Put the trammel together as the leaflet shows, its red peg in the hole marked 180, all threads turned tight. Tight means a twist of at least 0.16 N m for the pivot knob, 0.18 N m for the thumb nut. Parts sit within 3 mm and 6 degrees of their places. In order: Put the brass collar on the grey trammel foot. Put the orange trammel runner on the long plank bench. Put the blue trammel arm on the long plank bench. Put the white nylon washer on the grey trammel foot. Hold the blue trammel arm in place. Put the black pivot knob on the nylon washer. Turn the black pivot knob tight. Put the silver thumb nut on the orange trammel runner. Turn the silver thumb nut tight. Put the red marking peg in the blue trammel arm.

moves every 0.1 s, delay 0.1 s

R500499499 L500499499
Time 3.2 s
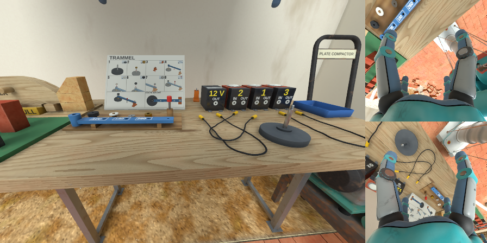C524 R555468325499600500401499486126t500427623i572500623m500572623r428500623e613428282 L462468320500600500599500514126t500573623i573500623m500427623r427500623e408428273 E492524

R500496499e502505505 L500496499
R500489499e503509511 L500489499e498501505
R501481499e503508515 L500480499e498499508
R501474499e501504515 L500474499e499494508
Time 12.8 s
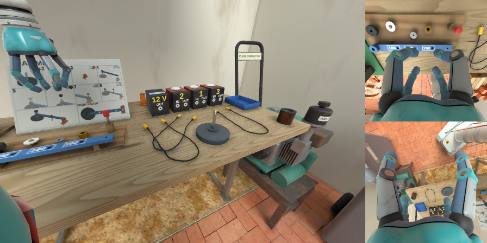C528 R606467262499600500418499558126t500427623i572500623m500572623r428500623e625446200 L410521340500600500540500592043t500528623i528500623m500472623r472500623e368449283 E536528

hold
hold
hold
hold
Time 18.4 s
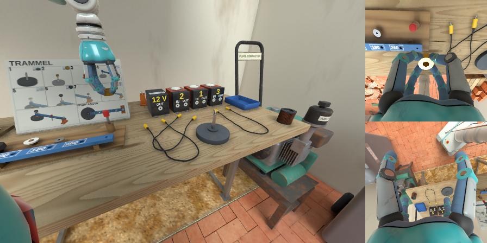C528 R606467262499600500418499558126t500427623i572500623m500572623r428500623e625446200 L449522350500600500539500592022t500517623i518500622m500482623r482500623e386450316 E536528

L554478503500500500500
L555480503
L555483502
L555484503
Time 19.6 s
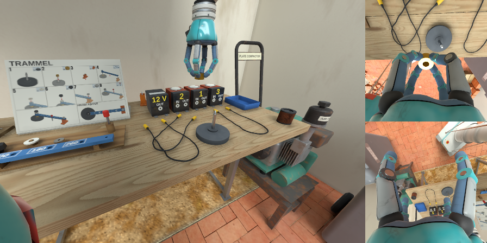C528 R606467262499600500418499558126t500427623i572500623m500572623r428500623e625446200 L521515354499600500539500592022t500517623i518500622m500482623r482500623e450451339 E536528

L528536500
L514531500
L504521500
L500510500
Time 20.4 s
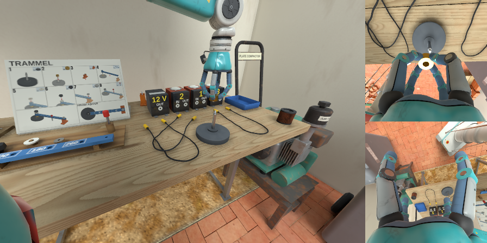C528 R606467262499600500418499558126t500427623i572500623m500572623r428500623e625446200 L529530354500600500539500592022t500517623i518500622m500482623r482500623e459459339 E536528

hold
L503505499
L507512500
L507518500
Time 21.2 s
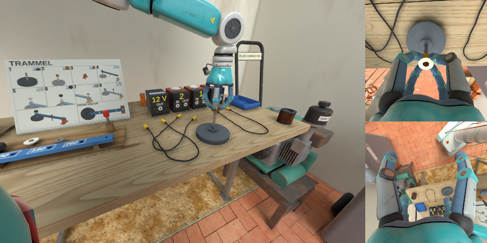C528 R606467262499600500418499558126t500427623i572500623m500572623r428500623e625446200 L532541354500600500539500592022t500517623i518500622m500482623r482500623e463466339 E536528

hold
L500499499
hold
hold
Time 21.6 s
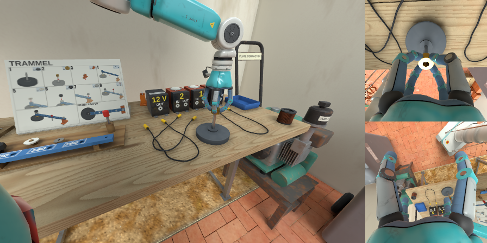C528 R606467262499600500418499558126t500427623i572500623m500572623r428500623e625446200 L532542354500600500539500592022t500517623i518500622m500482623r482500623e463466339 E536528

hold
L500500499
L500501499
L500502499
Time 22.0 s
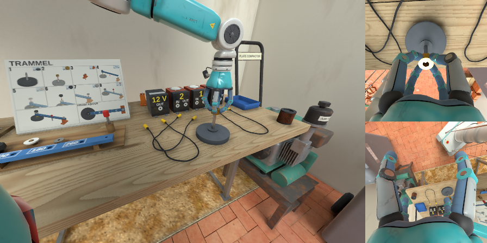C528 R606467262499600500418499558126t500427623i572500623m500572623r428500623e625446200 L532543354500600500539500592022t500517623i518500622m500482623r482500623e464467339 E536528

L499501500
L499501499
L500498499
hold
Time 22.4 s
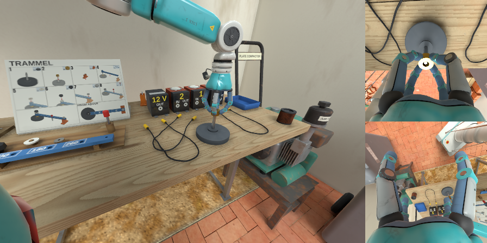C528 R606467262499600500418499558126t500427623i572500623m500572623r428500623e625446200 L532544354500600500539500592022t500517623i518500622m500482623r482500623e464467338 E536528

hold
hold
hold
hold
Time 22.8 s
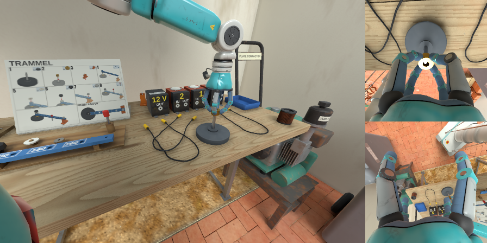C528 R606467262499600500418499558126t500427623i572500623m500572623r428500623e625446200 L532543354500600500539500592022t500517623i518500622m500482623r482500623e464467338 E536528

L500498499
L500499499
L500501499
L500502499
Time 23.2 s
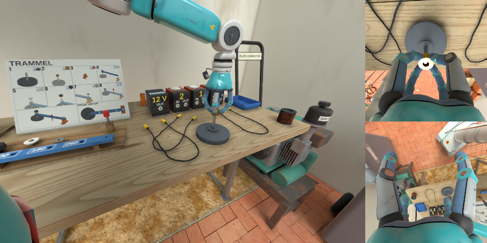C528 R606467262499600500418499558126t500427623i572500623m500572623r428500623e625446200 L532544354500600501539500592022t500517623i518500622m500482623r482500623e464467339 E536528

L500502499
L500502499
L500502499
L500503499
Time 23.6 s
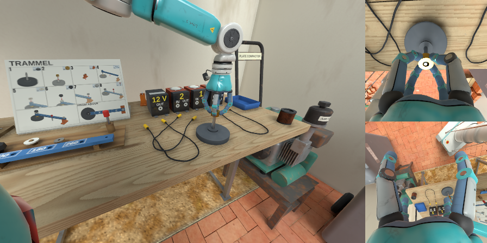C528 R606467262499600500418499558126t500427623i572500623m500572623r428500623e625446200 L532545354500600501539500592022t500517623i518500622m500482623r482500623e464468339 E536528

L500504499
L500505499
L500505499
L500505499
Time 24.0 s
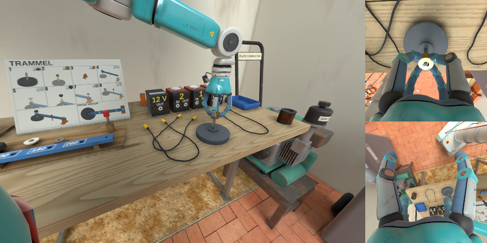C528 R606467262499600500418499558126t500427623i572500623m500572623r428500623e625446200 L532547354500600501539500592022t500517623i518500622m500482623r482500623e464469338 E536528

L500504499
L500504499
L500504499
L500505499
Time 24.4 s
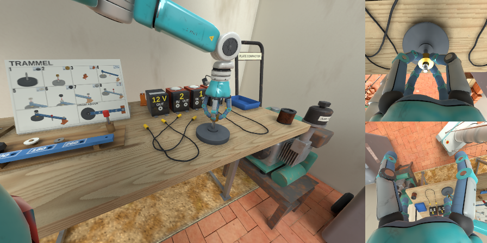C528 R606467262499600500418499558126t500427623i572500623m500572623r428500623e625446200 L532550354500600501539500592022t500517623i518500622m500482623r482500623e465471338 E536528

L500505499
L500504499
L500504499
L500504499
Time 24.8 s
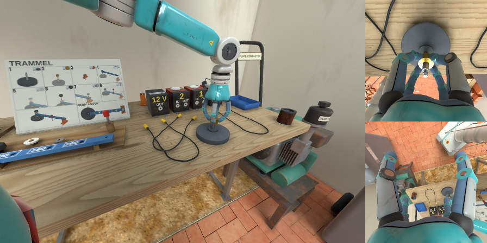C528 R606467262499600500418499558126t500427623i572500623m500572623r428500623e625446200 L532552354500600500539500592022t500517623i518500622m500482623r482500623e465472338 E536528

L500504499t500487493i480499490r521499488
L500504499
L500504499
L500504499
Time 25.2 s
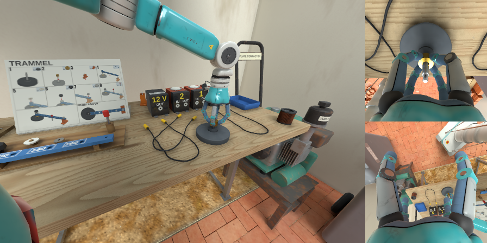C528 R606467262499600500418499558126t500427623i572500623m500572623r428500623e625446200 L532555354500600501539500592022t500517623i518500623m500482623r482500623e466474338 E536528

L500505499
L500505499
L500504499
L500502499
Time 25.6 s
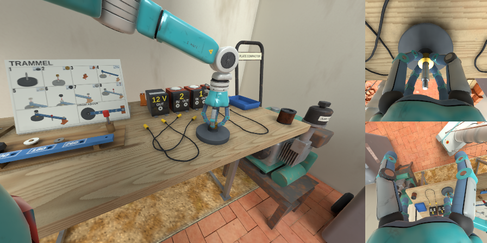C528 R606467262499600500418499558126t500427623i572500623m500572623r428500623e625446200 L532557354500600501539500592022t500517623i518500623m500482623r482500623e466476338 E536528

L500501499
L500501499
L500502499
L500502499
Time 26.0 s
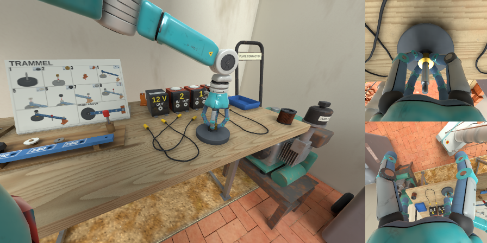C528 R606467262499600500418499558126t500427623i572500623m500572623r428500623e625446200 L532559354500600501539499592022t500517622i518500623m500482623r482500622e466476338 E536528

hold
L500502499
hold
L500498500
hold
L500499500
hold
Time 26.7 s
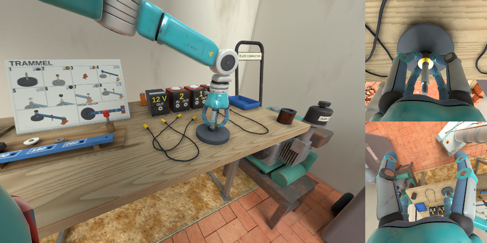C528 R606467262499600500418499558126t500427623i572500623m500572623r428500623e625446200 L532559354500600501539500592022t500517622i518500623m500482623r482500622e466476338 E536528

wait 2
Lt500491496i485499493m500515493r515499493
L500498499t500497499i495500498m500505498r505500498
Lt500501500i501500500m500499500r499500500
L500496499t500502500i502500500m500498500r498500500
L500491499t500503500i503500500m500497500r497500500
L499483500t500504500i504500500m500496500r496500500
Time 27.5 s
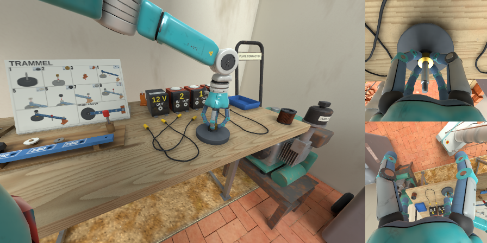C528 R606467262499600500418499558126t500427623i572500623m500572623r428500623e625446200 L532557354500600501539500592028t500520623i521500623m500479623r480500623e466475338 E536528

L499471500t500513500i513500499m500488500r487500500
L499461499t500516500i516500500m500485500r484500500
L499456500
L499458499r492500500
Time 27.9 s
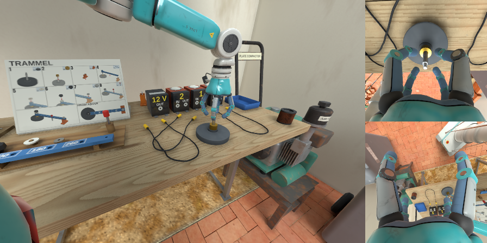C528 R606467262499600500418499558126t500427623i572500623m500572623r428500623e625446200 L532543354500600501539499592056t500535623i535500623m500466623r466500623e463467339 E536528

L500467499
L500476499t500501500m500498500
L499487500m500499500
hold
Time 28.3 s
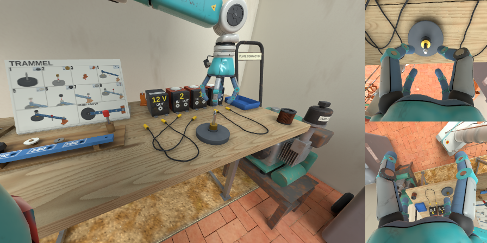C528 R606467262499600500418499558126t500427623i572500623m500572623r428500623e625446200 L532532354500600501539499592061t500537623i538500623m500463623r463500623e462462338 E536528

hold
hold
hold
hold
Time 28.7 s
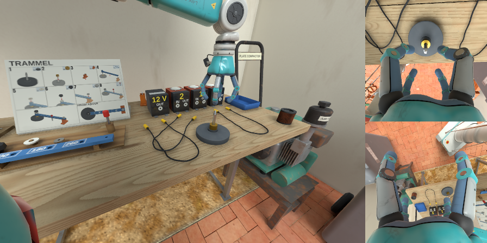C528 R606467262499600500418499558126t500427623i572500623m500572623r428500623e625446200 L532532355500600500539500592061t500537623i538500623m500463623r463500623e462462338 E536528

B503500499
B512500496
B524500492
L502500501 B536500490
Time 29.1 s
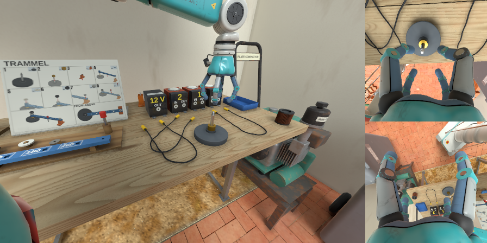C528 R606467262499600501418499558126t500427623i572500623m500572623r428500623e626446201 L532532355500600501539499592061t500537623i538500623m500463623r463500623e463462339 E536528

B546500489
B554499486
B560499483
B564498484
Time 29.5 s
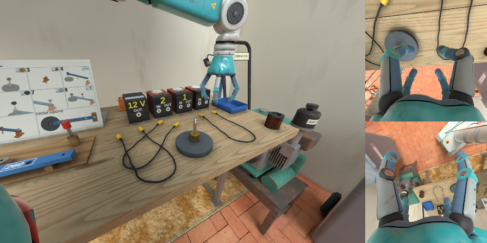C528 R606467262499600500418499558126t500427623i572500623m500572623r428500623e625446200 L532532354500600501539499592061t500537623i538500623m500463623r463500623e463462339 E536528

B565497484
B562497487
B555497494
B547496500
